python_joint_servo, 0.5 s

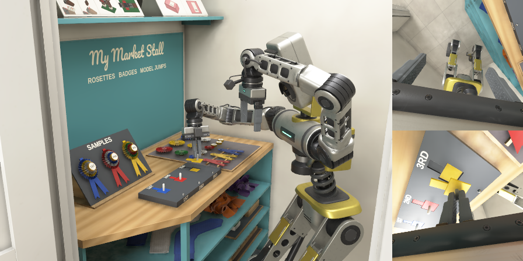R joints 67 65 -52 111 -80 100 131, 393 -262 953, -2 27 -96, -100 -8 0, 6. L joints 154 34 -110 100 143 -101 61, 314 135 1191, 0 0 -100, 0 -100 0, 110. Torso joints 347. Base. Camera 789 1346 1533, -23 -93 -27, -97 24 0
right.servo_j([1.174, 1.135, -0.901, 1.937, -1.399, 1.742, 2.283])
right.gripper.move(0.006)
left.servo_j([2.691, 0.598, -1.925, 1.741, 2.504, -1.765, 1.068])
left.gripper.move(0.110)
torso.move(0.347)
base.move(0.000, 0.000, 0.000)

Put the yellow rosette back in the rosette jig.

right.servo_j([1.154, 1.124, -0.914, 1.941, -1.450, 1.678, 2.447])
right.gripper.move(0.000)
left.servo_j([2.691, 0.598, -1.925, 1.740, 2.504, -1.765, 1.067])
